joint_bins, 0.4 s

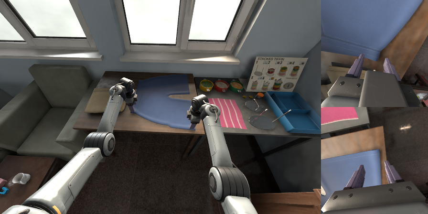R joints 55 -12 -6 37 -33 -94 -59, 661 -52 846, 0 0 -100, -97 -26 0, 58. L joints 51 10 13 45 -29 -98 -63, 666 376 845, 0 0 -100, -97 -26 0, 59. Torso joints 384. Base. Head 18 52. Camera 231 23 1511, 58 19 -79, 31 -95 0

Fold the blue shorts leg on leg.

128 128 127 127 127 130 129 156 128 128 128 128 125 129 130 160 127 128 128 128 128 128
